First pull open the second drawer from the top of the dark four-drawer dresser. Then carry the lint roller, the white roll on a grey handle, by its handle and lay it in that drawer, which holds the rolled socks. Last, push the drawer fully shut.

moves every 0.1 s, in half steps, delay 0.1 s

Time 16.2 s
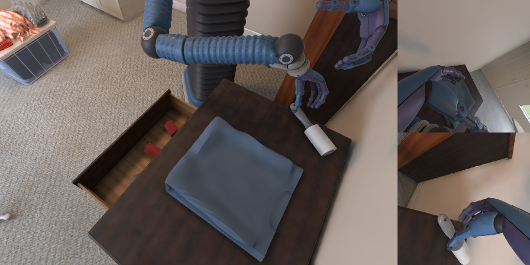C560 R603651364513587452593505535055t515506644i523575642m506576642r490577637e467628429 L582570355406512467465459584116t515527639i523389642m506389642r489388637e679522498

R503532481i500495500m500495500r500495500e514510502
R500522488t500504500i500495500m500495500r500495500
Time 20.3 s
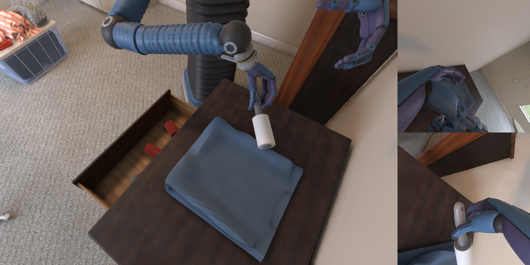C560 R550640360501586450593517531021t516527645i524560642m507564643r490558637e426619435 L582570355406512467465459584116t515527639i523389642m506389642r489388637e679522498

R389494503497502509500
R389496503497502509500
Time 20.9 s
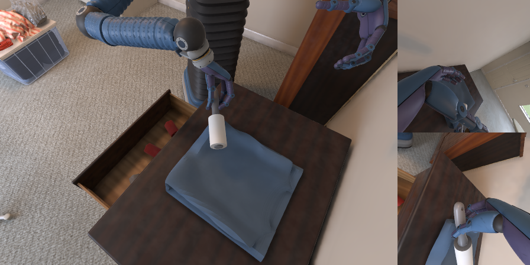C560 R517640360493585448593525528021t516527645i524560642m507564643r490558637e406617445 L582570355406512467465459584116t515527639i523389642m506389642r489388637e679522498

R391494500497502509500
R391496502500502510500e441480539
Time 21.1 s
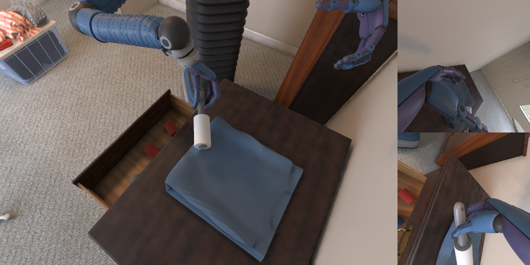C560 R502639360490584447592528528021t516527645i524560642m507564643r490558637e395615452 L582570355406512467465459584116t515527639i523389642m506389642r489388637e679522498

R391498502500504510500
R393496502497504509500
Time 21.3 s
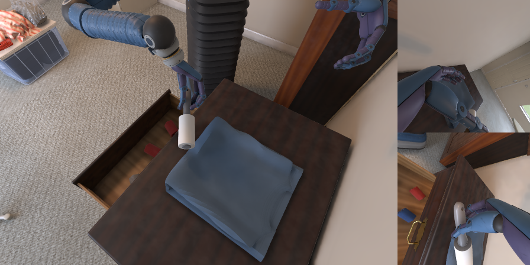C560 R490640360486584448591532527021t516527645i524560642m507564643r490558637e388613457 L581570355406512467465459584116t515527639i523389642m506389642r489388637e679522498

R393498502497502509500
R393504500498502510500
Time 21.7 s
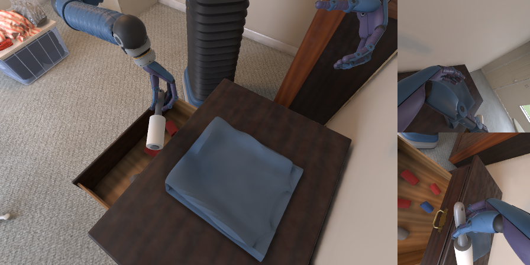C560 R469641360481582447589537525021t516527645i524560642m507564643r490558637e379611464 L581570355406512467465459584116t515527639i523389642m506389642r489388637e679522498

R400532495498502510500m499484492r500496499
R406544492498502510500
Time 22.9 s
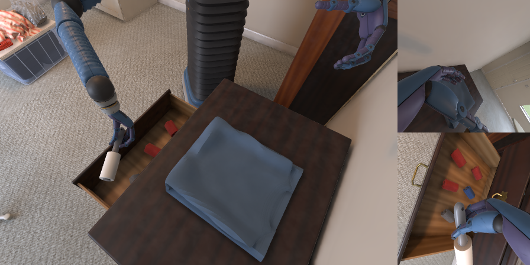C560 R423691348461575446581556518020t515527645i524560642m506564643r490558638e371620477 L581570355406512467465459584116t515527639i523389642m506389642r489388637e679522498

R467596481495502509500
R471600484497502507500
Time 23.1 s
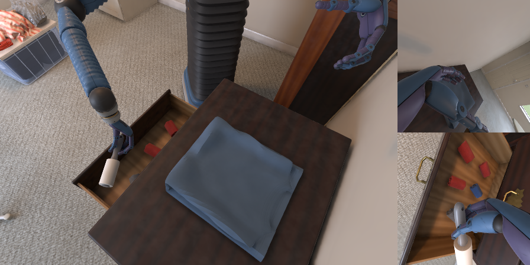C560 R420699346459573446580558517020t515527645i524560642m506564643r490558638e372621476 L581570355406512467465459584116t515527639i523389642m506389642r489388637e679522498

R476602489497502507500
R485600494
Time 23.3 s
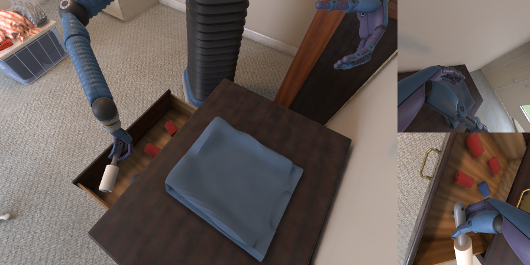C560 R416713344456572446578560516020t515527645i524560642m506564643r490558638e376628475 L581570355406512467465459584116t515527639i523389642m506389642r489388637e679522498

R488596498498500502500
R492586501498500502500
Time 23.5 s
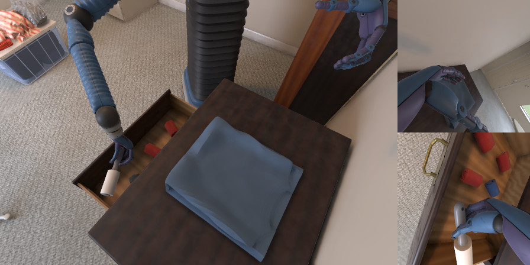C560 R414724344455571446578561516020t515527645i524560642m506564643r490558638e379632474 L581570355406512467465459584116t515527639i523389642m506389642r489388637e679522498

R495576505i496480492m499483492e528534488
R499564506
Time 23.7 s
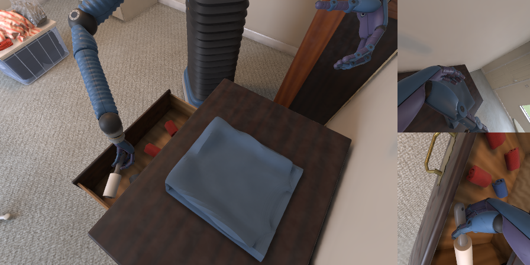C560 R413731344455571446578561515020t515527645i524560642m506564643r490558638e380634473 L581570355406512467465459584116t515527639i523389642m506389642r489388637e679522498

R499552504
R501542504
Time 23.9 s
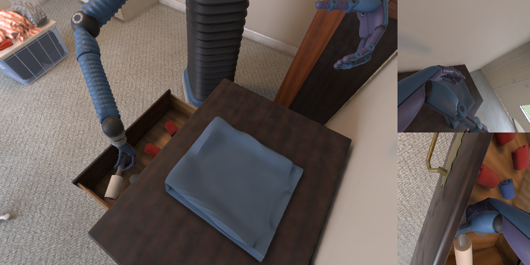C560 R413740344455571446577561515020t515527645i522561642m505564643r489557638e384638472 L581570355406512467465459584116t515527639i523389642m506389642r489388637e679522498

R499530504
R501518504
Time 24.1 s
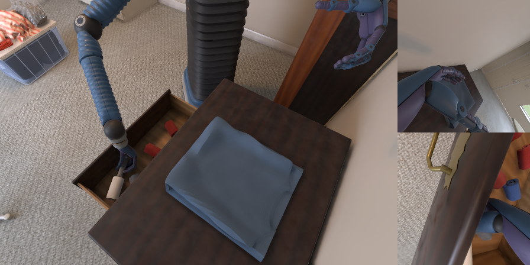C560 R412743344455571446577561515020t515527645i522561642m505564643r489557638e384639472 L581570355406512467465459584116t515527639i523389642m506389642r489388637e679522498

R500510502
hold
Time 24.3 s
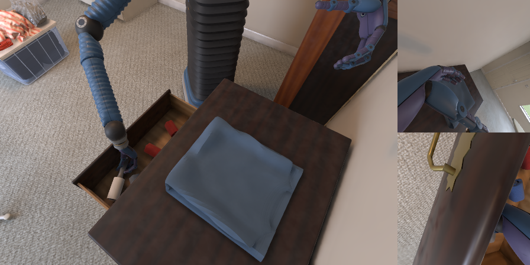C560 R412745344455571446577561515020t515527645i522561642m505564643r489557638e385641472 L581570355406512467465459584116t515527639i523389642m506389642r489388637e679522498

hold
hold
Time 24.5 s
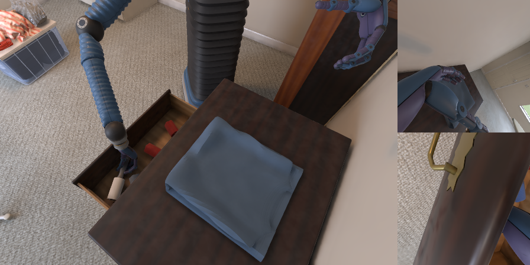C560 R412746344455571446577561515020t515527645i522561642m505564643r489557638e386641472 L581570355406512467465459584116t515527639i523389642m506389642r489388637e679522498

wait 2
R504494501
hold
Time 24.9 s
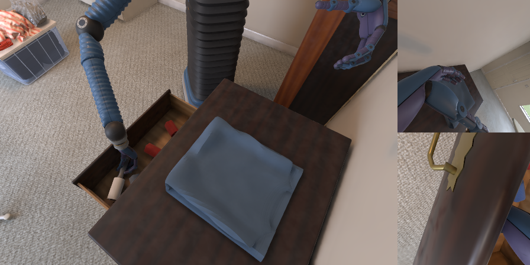C560 R412746344455571446577561515020t515527645i522561642m505564643r489557638e386641472 L581570355406512467465459584116t515527639i523389642m506389642r489388637e679522498

hold
hold
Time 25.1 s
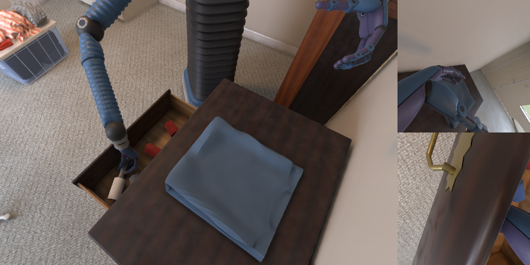C560 R413746344455571446577561515020t515527645i522561642m505564643r489557638e386641472 L581570355406512467465459584116t515527639i523389642m506389642r489388637e679522498

Rt501519498i499487496m500489495r500497499
R502496502t500503500i500498499m500498499r500499500
R502498502t500499500i500501500m500501500r500501500
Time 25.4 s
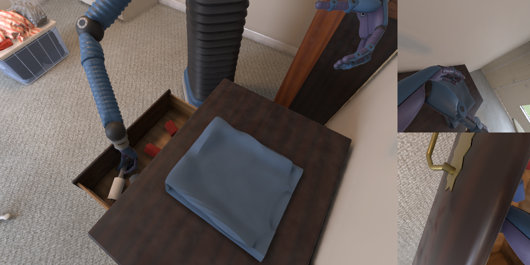C560 R413746344455571446577561515022t515526645i523561643m505565643r489557638e386641472 L581570355406512467465459584116t515527639i523389642m506389642r489388637e679522498

hold
R500498502t500500501i499500500r500502500
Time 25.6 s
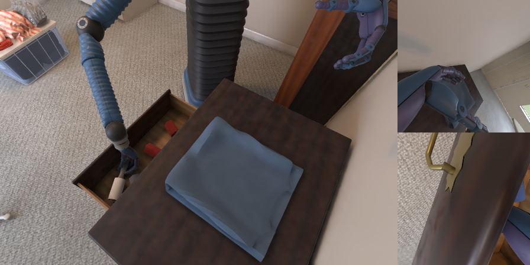C560 R413746344455571445577561515025t515524645i523563643m505566643r489558638e386641472 L581570355406512467465459584116t515527639i523389642m506389642r489388637e679522498

R500498502t500500501m500500499r500502500
Rt500497500i500503499m500504499r500505500
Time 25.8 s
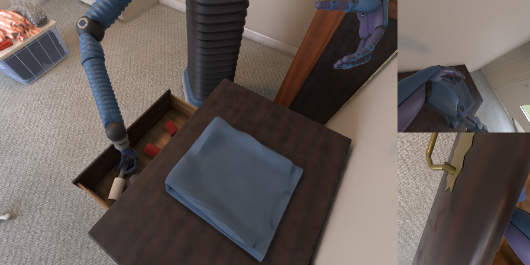C560 R413746344455571445577561515026t515524646i522564643m505566643r489559638e386642472 L581570355406512467465459584116t515527639i523389642m506389642r489388637e679522498

R502494502t500489499i500507499m500508499r500510500
R504490501t500485498i501512499m500510500r500512500
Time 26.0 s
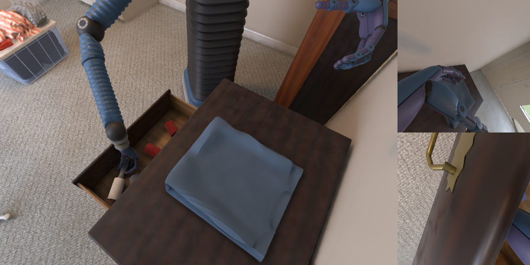C560 R413746344455571445577561515032t515521646i522566642m505570642r489563638e386642472 L581570355406512467465459584116t515527639i523389642m506389642r489388637e679522498

R504488501t500487498i501512500m501509500r500512500
R506488501i501510500
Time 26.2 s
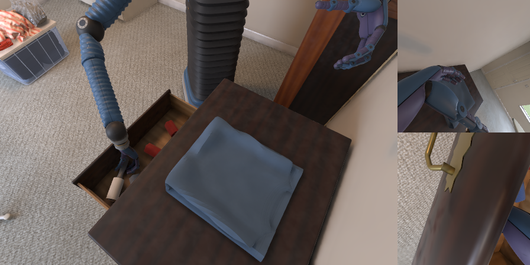C560 R413745344455571445578561515049t515511644i523573642m505576642r489572638e386641472 L581570355406512467465459584116t515527639i523389642m506389642r489388637e679522498

R508486501m501501500
R512482500i500505500m500498500
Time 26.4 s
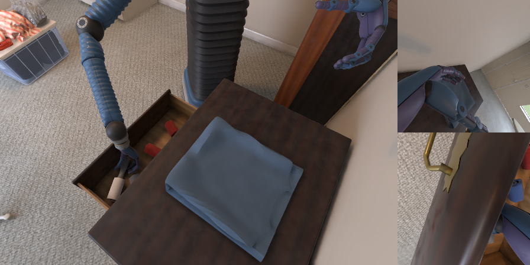C560 R414744344455571445578561515054t515509644i523578642m506578642r489575638e386641472 L581570355406512467465459584116t515527639i523389642m506389642r489388637e679522498

R514474500i500500501m500497500
R518464499i500497501
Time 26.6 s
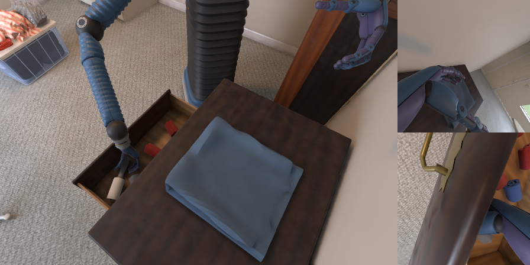C560 R415742344455571445577561515054t515509644i523579642m506576642r489575638e385640472 L581570355406512467465459584116t515527639i523389642m506389642r489388637e679522498

R518454499i500496500
R509438503i500497500
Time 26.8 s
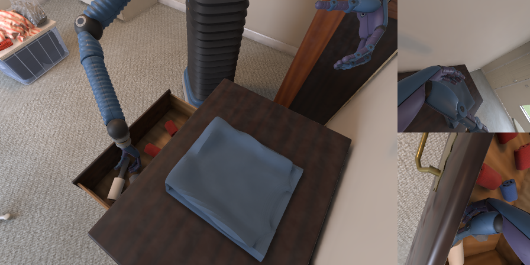C560 R417738344455570445577561515052t515509644i523577642m506575642r489575638e384639472 L581570355406512467465459584116t515527639i523389642m506389642r489388637e679522498

R499420504
R489402508i500499500
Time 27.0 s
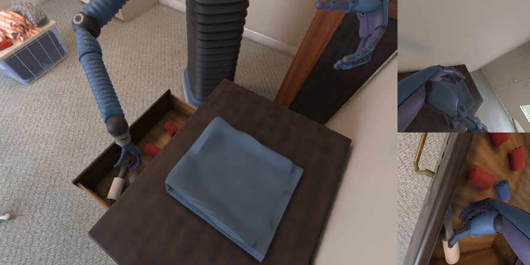C560 R417733344455570445577561515052t515509644i523576642m506575642r489575638e383637472 L581570355406512467465459584116t515527639i523389642m506389642r489388637e679522498

R484398513e467454511
R469402521
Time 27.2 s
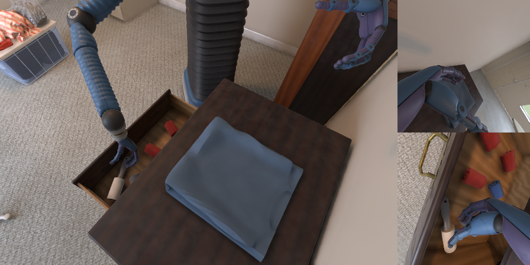C560 R416720345455570445577562515051t515509644i523575642m506575642r489575638e377630475 L581570355406512467465459584116t515527639i523389642m506389642r489388637e679522498

R454410527
R437426538
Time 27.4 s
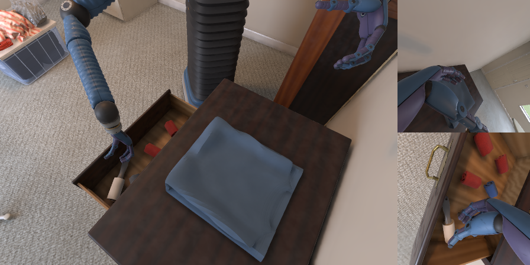C560 R412713347455570445577562515051t515509644i523575642m506575642r489575638e375627476 L581570355406512467465459584116t515527639i523389642m506389642r489388637e679522498

R430436543
R432450543
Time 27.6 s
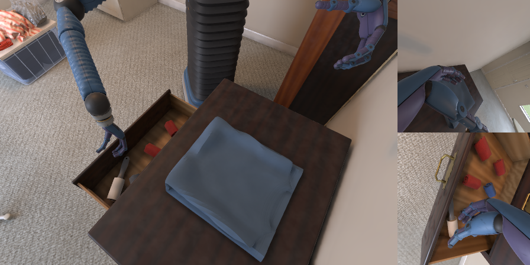C560 R403704353455570445577561515051t515509644i523575642m506575642r489575638e366620484 L581570355406512467465459584116t515527639i523389642m506389642r489388637e679522498

R441458537
R456468527
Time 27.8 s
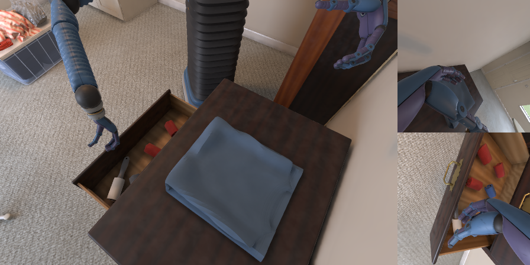C560 R397700356455570445577561515051t515509644i523575642m506575642r489575638e362616489 L581570355406512467465459584116t515527639i523389642m506389642r489388637e679522498

R468476519
R485488510
